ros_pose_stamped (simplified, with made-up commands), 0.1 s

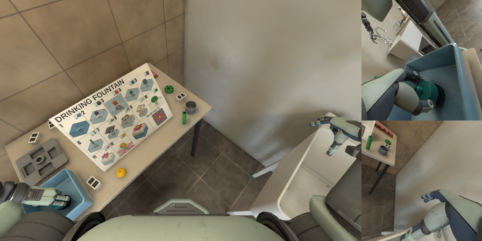R 340 -446 260, 0 0 -100, 100 0 0, 81, tips 13 -11 103, 20 89 104, 5 90 105, -8 34 56. L 182 461 46, 2 1 -100, 0 100 1, 38, tips 13 -14 104, 21 -64 105, 6 -64 105, -9 -37 47. Base. Head 0 57. Camera 121 -1 702, 54 0 -84, 0 -100 0
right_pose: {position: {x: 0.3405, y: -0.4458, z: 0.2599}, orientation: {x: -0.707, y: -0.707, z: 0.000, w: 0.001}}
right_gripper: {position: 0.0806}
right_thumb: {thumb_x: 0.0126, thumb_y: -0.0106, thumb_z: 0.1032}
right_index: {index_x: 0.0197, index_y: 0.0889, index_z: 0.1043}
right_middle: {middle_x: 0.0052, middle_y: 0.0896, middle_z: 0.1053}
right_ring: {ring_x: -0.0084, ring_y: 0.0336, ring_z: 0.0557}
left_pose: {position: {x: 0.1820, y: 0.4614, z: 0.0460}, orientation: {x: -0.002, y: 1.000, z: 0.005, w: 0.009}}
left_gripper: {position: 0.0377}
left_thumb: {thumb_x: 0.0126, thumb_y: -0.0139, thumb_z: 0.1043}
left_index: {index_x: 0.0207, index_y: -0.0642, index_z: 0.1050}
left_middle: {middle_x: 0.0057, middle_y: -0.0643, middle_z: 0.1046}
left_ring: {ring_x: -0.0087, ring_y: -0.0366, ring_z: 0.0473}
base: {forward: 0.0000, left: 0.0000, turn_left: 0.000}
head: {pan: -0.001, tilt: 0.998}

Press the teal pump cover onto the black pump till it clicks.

right_pose: {position: {x: 0.3410, y: -0.4455, z: 0.2599}, orientation: {x: -0.707, y: -0.707, z: 0.000, w: 0.001}}
right_thumb: {thumb_x: 0.0125, thumb_y: -0.0103, thumb_z: 0.1033}
right_index: {index_x: 0.0193, index_y: 0.0890, index_z: 0.1043}
right_middle: {middle_x: 0.0048, middle_y: 0.0896, middle_z: 0.1053}
right_ring: {ring_x: -0.0085, ring_y: 0.0339, ring_z: 0.0555}
left_pose: {position: {x: 0.1817, y: 0.4611, z: 0.0364}, orientation: {x: -0.002, y: 1.000, z: 0.004, w: 0.008}}
left_gripper: {position: 0.0227}
left_thumb: {thumb_x: 0.0161, thumb_y: -0.0474, thumb_z: 0.0934}
left_index: {index_x: 0.0181, index_y: -0.0467, index_z: 0.1011}
left_middle: {middle_x: 0.0051, middle_y: -0.0498, middle_z: 0.1006}
left_ring: {ring_x: -0.0087, ring_y: -0.0365, ring_z: 0.0473}
base: {forward: 0.0001, left: -0.0001, turn_left: 0.000}
head: {pan: -0.003, tilt: 0.997}
